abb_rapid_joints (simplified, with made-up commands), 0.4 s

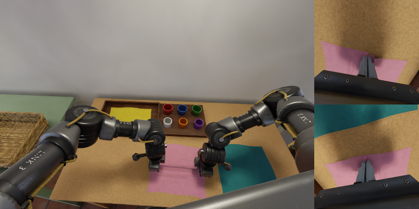R joints 63 41 -120 119 -52 -40 86, 288 -266 793, 0 2 -100, -95 30 0, 2. L joints 65 -12 -115 79 -66 -20 74, 356 -56 793, 0 0 -100, 95 -31 0, 1. Torso joints 854. Base. Head -12 50. Camera 124 -16 1546, 63 -13 -77, -21 -98 0
T_ROB_R: MoveAbsJ [62.6,40.9,-120.3,118.8,-52.0,-40.0,86.5], v10, fine, tool0;
T_ROB_R: g_MoveTo 1.9;
T_ROB_L: MoveAbsJ [65.1,-12.1,-115.5,78.7,-65.9,-19.9,74.3], v10, fine, tool0;
T_ROB_L: g_MoveTo 1.4;
Set_torso [853.9];
Set_base [0.0,0.0,0.0];
Set_head [-12.0,50.0];

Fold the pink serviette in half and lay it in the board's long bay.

T_ROB_R: MoveAbsJ [67.0,42.0,-119.4,122.6,-56.7,-37.6,90.8], v80, fine, tool0;
T_ROB_R: g_MoveTo 0.0;
T_ROB_L: MoveAbsJ [68.3,-11.9,-112.7,80.7,-69.1,-17.9,75.8], v80, fine, tool0;
T_ROB_L: g_MoveTo 0.0;
